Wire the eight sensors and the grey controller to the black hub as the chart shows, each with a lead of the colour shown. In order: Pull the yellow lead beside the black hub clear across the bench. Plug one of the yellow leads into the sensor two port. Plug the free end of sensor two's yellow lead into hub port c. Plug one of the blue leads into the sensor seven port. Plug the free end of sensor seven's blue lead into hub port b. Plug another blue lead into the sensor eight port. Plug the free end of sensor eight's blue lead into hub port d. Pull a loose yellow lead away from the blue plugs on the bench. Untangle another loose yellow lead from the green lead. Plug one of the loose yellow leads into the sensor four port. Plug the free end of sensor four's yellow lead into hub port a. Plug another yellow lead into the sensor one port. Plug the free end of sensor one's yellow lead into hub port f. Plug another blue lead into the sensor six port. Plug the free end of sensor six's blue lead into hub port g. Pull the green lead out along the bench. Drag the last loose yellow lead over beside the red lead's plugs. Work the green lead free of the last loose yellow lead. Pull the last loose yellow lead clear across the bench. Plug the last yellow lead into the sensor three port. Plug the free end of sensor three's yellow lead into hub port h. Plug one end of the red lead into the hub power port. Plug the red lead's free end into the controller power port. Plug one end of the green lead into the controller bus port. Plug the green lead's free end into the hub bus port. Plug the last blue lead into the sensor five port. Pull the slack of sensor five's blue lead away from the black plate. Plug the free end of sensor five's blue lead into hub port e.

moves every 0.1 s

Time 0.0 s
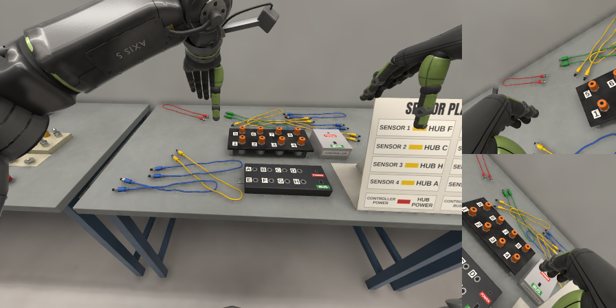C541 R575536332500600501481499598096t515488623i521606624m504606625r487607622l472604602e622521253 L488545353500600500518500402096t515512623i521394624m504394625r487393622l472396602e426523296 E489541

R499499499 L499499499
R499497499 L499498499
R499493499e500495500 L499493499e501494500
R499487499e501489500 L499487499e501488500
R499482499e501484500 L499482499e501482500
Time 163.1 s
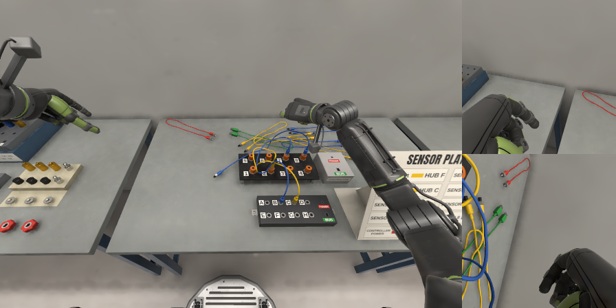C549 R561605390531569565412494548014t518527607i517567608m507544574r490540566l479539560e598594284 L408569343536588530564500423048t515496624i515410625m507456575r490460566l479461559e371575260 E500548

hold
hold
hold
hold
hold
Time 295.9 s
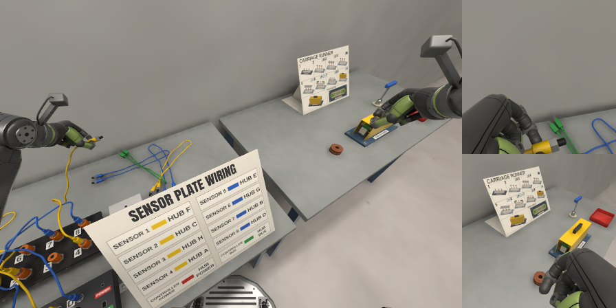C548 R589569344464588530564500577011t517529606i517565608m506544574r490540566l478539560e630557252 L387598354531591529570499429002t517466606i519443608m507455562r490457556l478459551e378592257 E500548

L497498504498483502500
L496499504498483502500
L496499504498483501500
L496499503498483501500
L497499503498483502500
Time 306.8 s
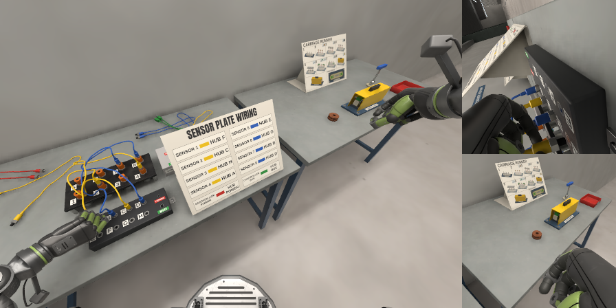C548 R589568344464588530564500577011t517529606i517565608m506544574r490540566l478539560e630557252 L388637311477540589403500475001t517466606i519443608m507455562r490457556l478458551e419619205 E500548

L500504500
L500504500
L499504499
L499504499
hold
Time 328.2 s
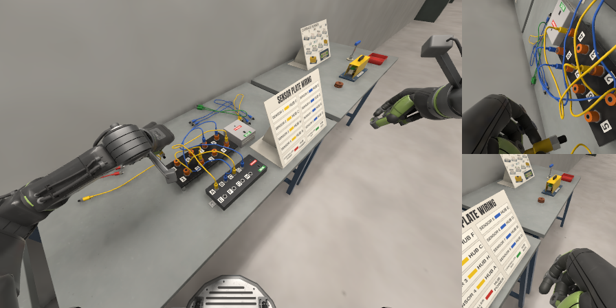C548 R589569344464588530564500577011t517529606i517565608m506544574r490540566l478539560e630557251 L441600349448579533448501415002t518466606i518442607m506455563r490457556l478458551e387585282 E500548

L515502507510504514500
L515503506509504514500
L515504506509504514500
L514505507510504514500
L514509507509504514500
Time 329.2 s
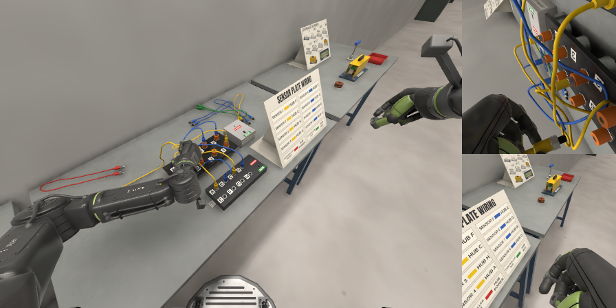C548 R589569344464588530564500577011t517529606i517565608m506544574r490540566l478539560e630557251 L452616356428540556439500421002t518466606i518442607m506455563r490457556l478458551e400595287 E500548

hold
hold
hold
L501511499
L503522498
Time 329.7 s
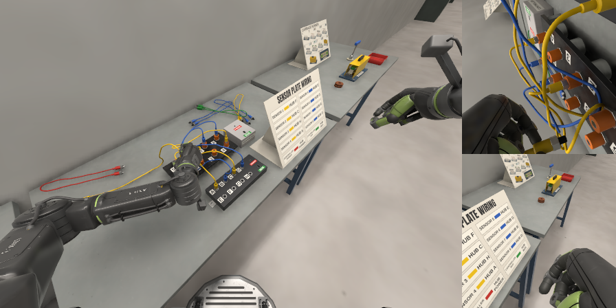C548 R589569344464588530564500577011t517529606i517565608m506544574r490540566l478539560e630557251 L453619356428541556439500421002t518466606i518443608m506455563r490457556l478458551e400596287 E500548

L502520498
L500512499
L499506499
Lt500493497i501508497
hold
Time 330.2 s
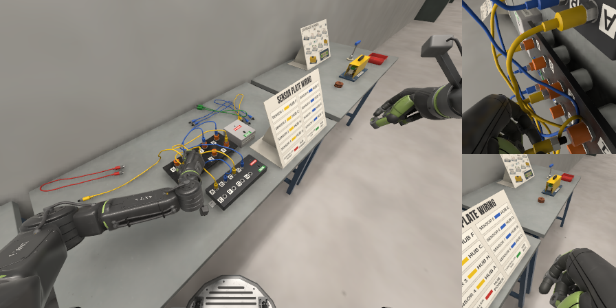C548 R589569344464588530564500577011t517529606i517565608m506544574r490540566l478539560e630557251 L454625356428541556439500421002t518466606i518443608m506455563r490457556l478458551e402599285 E500548

hold
L499500500
L499501500
L499502500
L499503499
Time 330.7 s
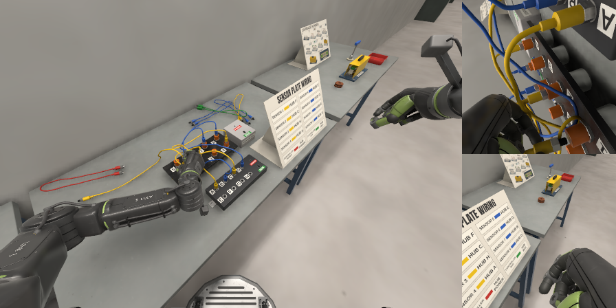C548 R589569344464588530564500577011t517529606i517565608m506544574r490540566l478539560e630557251 L453626356428541556439500421002t518466606i518443609m506455563r490457556l478458551e402599285 E500548

L500504499
L500504499
hold
Lt501491496i502510495
Lt501489495i502511493
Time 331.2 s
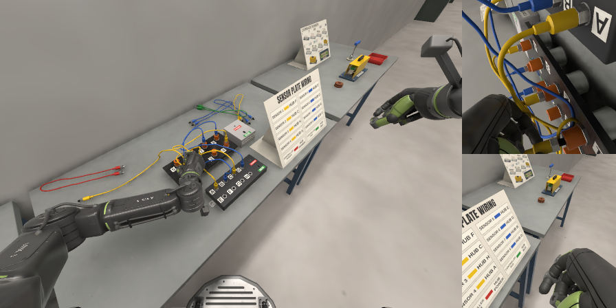C548 R589569344464588530564500577011t517529606i517565608m506544574r490540566l478539560e630557252 L454627357428541556439500421002t517466606i518443609m506455563r490457556l478458551e402600285 E500548

Lt502488494i503513492
L498501498t503484492i504516490
L497501497t504477486i505521485
L496501495i505521484
L497502496t503477485i505522484
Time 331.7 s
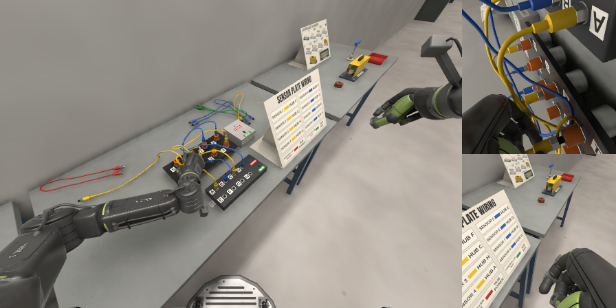C548 R589569344464588530564500577011t517529606i517565608m506544574r490540566l478539560e630557251 L453627356428541556439500421001t518465606i518443608m506455563r490457556l478458551e401600284 E500548

L497504497t503477485
L498506497
L498509497e501500500
L498511497
L498512497
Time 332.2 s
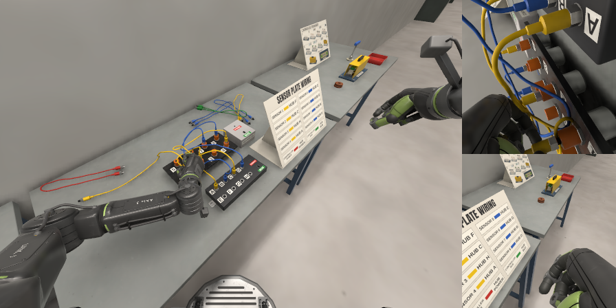C548 R589569344464588530564500577011t517529606i517565608m506544574r490540566l478539560e630557252 L453629356428540557439502421001t516464606i518443608m506455563r490457556l478458551e401600285 E500548

L497513497
L497513497
hold
hold
L497511495
L497510494
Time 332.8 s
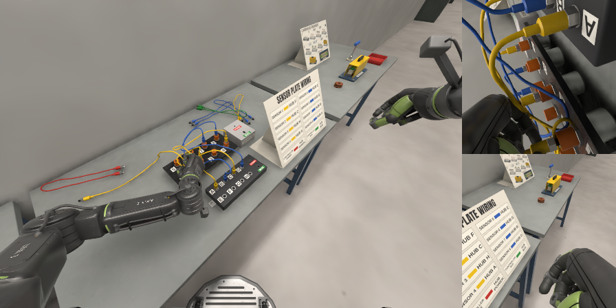C548 R589569344464588530564500577011t517529606i517565608m506544574r490540566l478539560e630557252 L453629356428540557439502421000t515464606i518442609m506455563r490457556l478458551e401600285 E500548

L497511495
L497512495
hold
hold
L497512496
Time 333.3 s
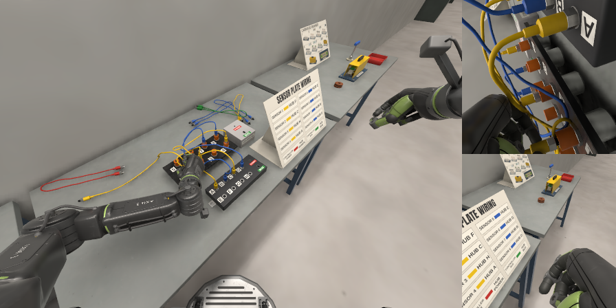C548 R589569344464588530564500577011t517529606i517565608m506544574r490540566l478539560e630557252 L453629356428540557439502421000t515464606i518442609m506455563r490457556l478458551e401600284 E500548

hold
hold
L497512496
hold
L495511498
L494510500
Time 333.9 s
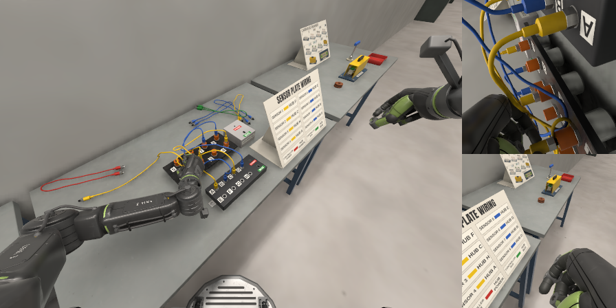C548 R589569344464588530564500577011t517529606i517565608m506544574r490540566l478539560e630557252 L453630356428540557438502421000t515464606i518442609m506455563r490457556l478458551e401600285 E500548

L495511499
L495512499
hold
L496513498
hold
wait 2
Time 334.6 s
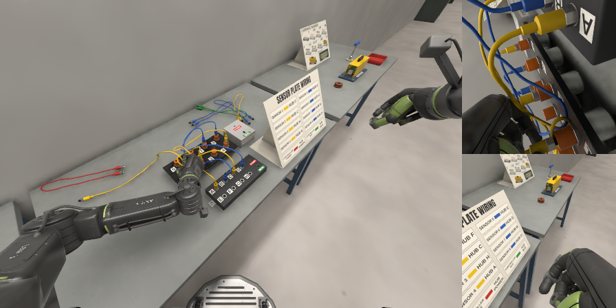C548 R589569344464588530564500577011t517529606i517565608m506544574r490540566l478539560e630557253 L453630357428540557439502421000t514464605i518442609m506455563r490457556l478458551e401600285 E500548

L497511497
hold
L498511497
L497512497
L497513497
hold
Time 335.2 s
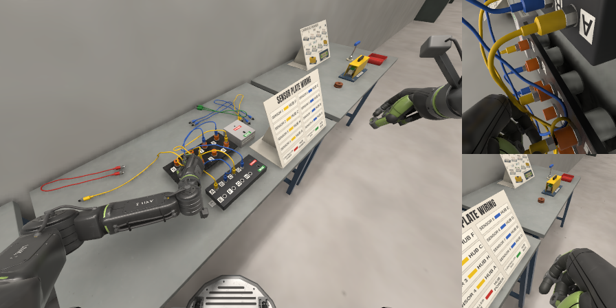C548 R589569344464588530564500577011t517529606i517565608m506544574r490540566l478539560e630557252 L453630357428540557439502421000t514464605i518442609m506455563r490457556l478458551e401600285 E500548

hold
L497513497
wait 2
L497509497t506480488i505522485
L497505497t506481489i505520486
L497502498t505482490i504519487
L497499498t505483491i504519488
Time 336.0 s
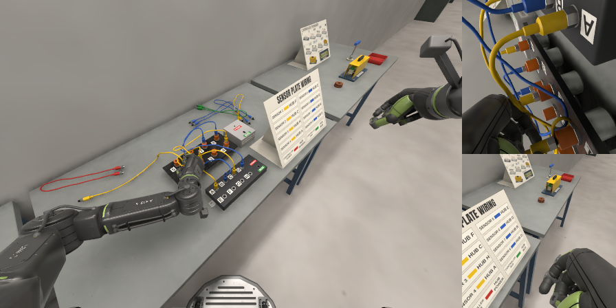C548 R589569344464588530564500577011t517529606i517565608m506544574r490540566l478539560e630557252 L453629356428541557438501421001t515464606i518442609m506455563r490457556l478458551e401600284 E500548

L497495498i504518488
L497492498t504484491
L498489498i504517489
L499489498
L500494499t501486492i503515490
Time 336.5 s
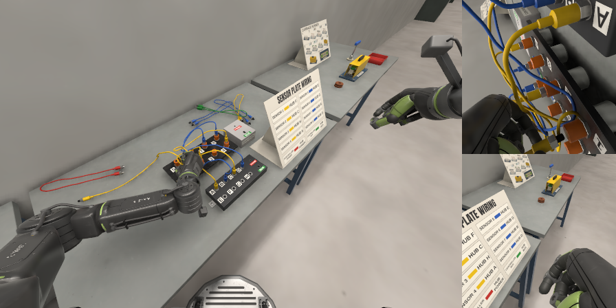C548 R589569344464588530564500577011t517529606i517565608m506544574r490540566l478539560e630557251 L453626355428541556439500421001t518465606i518443609m506455563r490457556l478458551e401599284 E500548

Lt501490495i502511493l500500499
Lt501493497i502509495
hold
hold
hold
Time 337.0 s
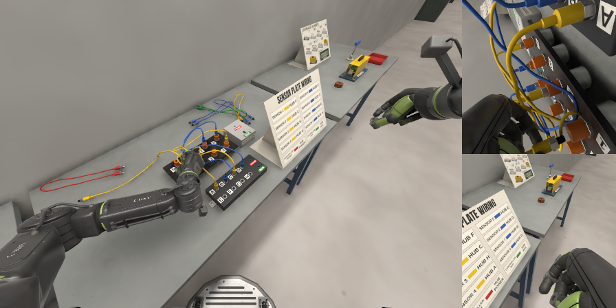C548 R589569344464588530564500577011t517529606i517565608m506544574r490540566l478539560e630557251 L453625355428541556439500421001t517465606i519443609m506455563r490457556l478458550e401599285 E500548

hold
L499500498504500496500
L498500498507500493500e495501495
L497501498507500493500
L498501498507500494500
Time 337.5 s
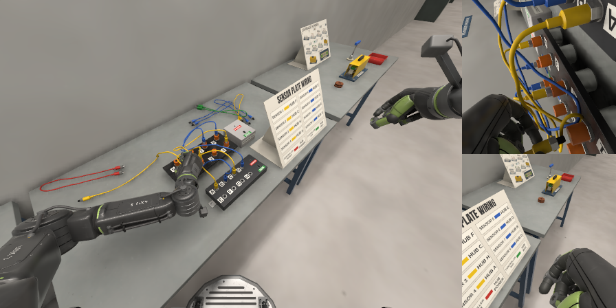C548 R589569344464588530564500577011t517529606i517565608m506544574r490540566l478539560e630557251 L453626355431542559439511421001t517465606i519443609m506455563r490457556l478458550e399599283 E500548

L498501498504500496500
L499501498
L499502499
L499504499
L499504499
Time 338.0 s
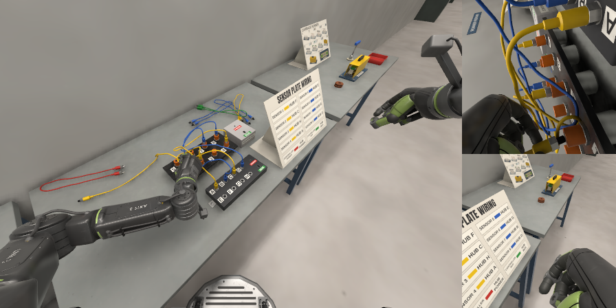C548 R589569344464588530564500577011t517529606i517565608m506544574r490540566l478539560e630557251 L452627355432542561440515422002t517465606i519443609m506455563r490457556l478458550e398600281 E500548

L499503499
L499503499
Lt501491496i501510494l501500501
Lt502489495i502512493
Lt502488494i502513492
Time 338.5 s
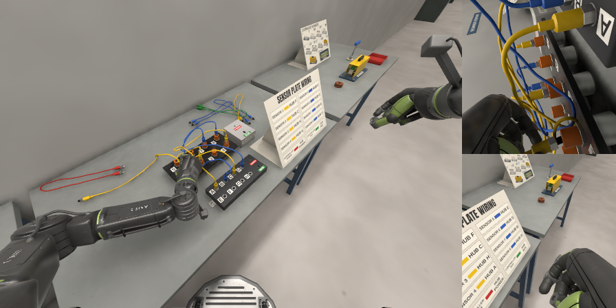C548 R589569344464588530564500577011t517529606i517565608m506544574r490540566l478539560e630557252 L452628355433542561440516422001t516465606i520443609m506455563r490457556l478458551e399600281 E500548

Lt503486493i502515491
Lt502485492i498517489
Lt503485492i499517488
hold
Lt503487493i503515491
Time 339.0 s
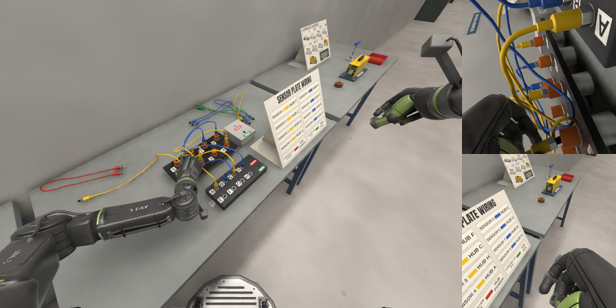C548 R589568344464588530564500577011t517529606i517565608m506544574r490540566l478539560e630557252 L452628355433542561440516422001t516465606i518443609m506455563r490457556l478458551e399601281 E500548

Lt502491496i502511494
Lt503489494i503513492
L499500499500500501500t503487493i503514491
L500501500498500502500t503486492i503515490
L500501500497500503500t504484491i504517489
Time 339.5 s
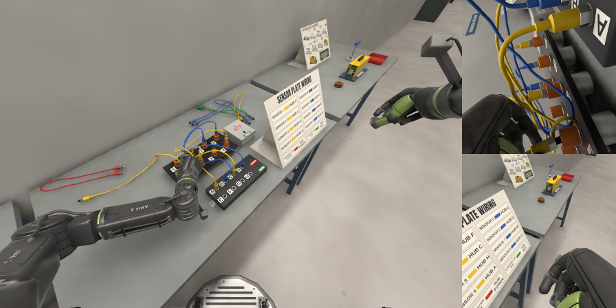C548 R589568344464588530564500577011t517529606i517565608m506544574r490540566l478539560e630557252 L453628355432542560439514422001t516465606i519443609m506455563r490457556l478458551e399601281 E500548

L500502500495500505500
L500502501494500506500t504484492
L501502501494500506500
L501502500496500504500
hold
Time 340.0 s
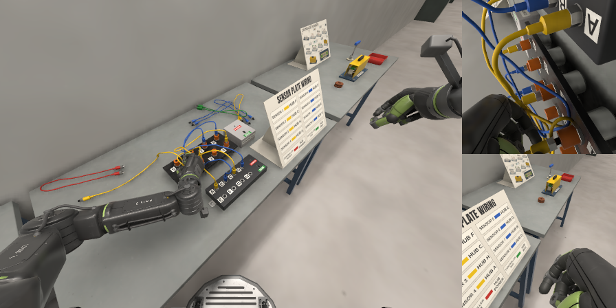C548 R589569344464588530564500577011t517529606i517565608m506544574r490540566l478539560e630557252 L453629356428540557439502421001t515465606i518443609m506455563r490457556l478458551e401600284 E500548

hold
L498501498
L498501497t505479487i505522484
L498502497t505477486i505523483
L499504497t505477485
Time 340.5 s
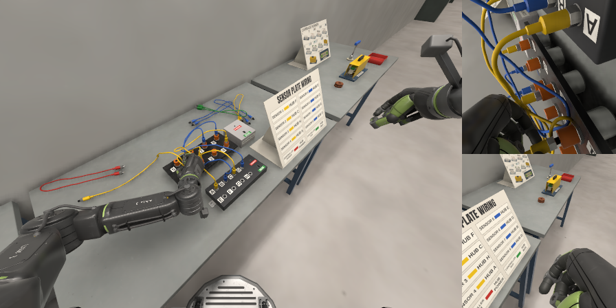C548 R589569344464588530564500577011t517529606i517565608m506544574r490540566l478539560e630557252 L453629356428540557439502421001t516465606i518443609m506455563r490457556l478458551e401600284 E500548

L499506497i506523482
L498509497
L498511498
L498512497
L498512497
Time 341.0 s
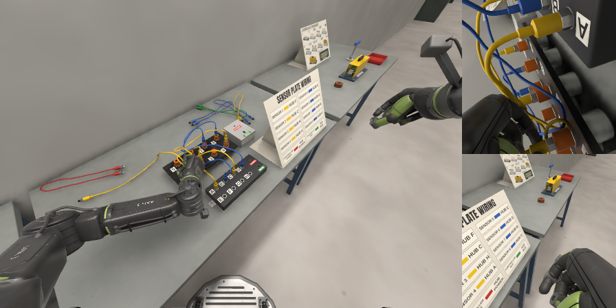C548 R589569344464588530564500577011t517529606i517565608m506544574r490540566l478539560e630557252 L453630356428540557439502421000t514464606i518442609m506455563r490457556l478458551e401601284 E500548

L498510497
hold
hold
L498506497t507478486
L498503497t506484491i504517488m500501503r500501502l500501501
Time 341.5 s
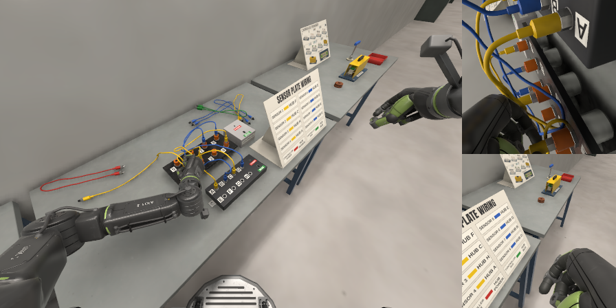C548 R589569344464588530564500577011t517529606i517565608m506544574r490540566l478539560e630557252 L453630356428540557439502421000t514464606i518442609m506455563r490457556l478458551e401601284 E500548

L498502498t504496498i501504495m500501506r500503504l500501503
Lt503506501i499494499m500502508r500502508l501503506
Lt503508501i499493499m500500504r500501505l501502507
Lt502508502i499493500m500500502
Lt500503501i499495500m500500502r500500502
